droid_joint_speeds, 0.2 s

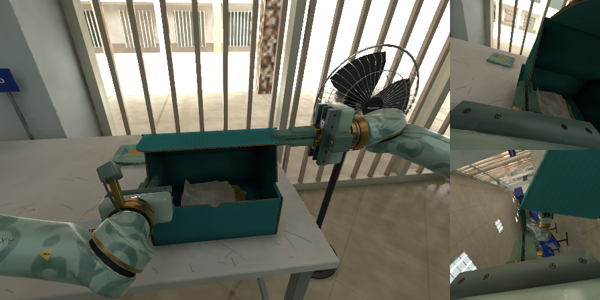R joints 94 59 -73 91 -30 69 -8, 561 -165 269, 1 100 -1, -4 -1 -100, 3. L joints 110 31 -108 126 43 -109 142, 607 95 154, 97 -2 -22, -2 -100 2, 2. Torso joints 189. Base. Head -8 30. Camera 226 -13 445, 86 -12 -50, -14 -99 0

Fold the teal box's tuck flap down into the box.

[-0.09, -0.02, 0.09, -0.01, -0.10, 0.01, -0.42, 1.00, 0.00, 0.00, 0.00, 0.00, 0.00, 0.00, 0.00, 1.00, 0.000, 0.000, 0.000, 0.00, 0.00, 0.00]
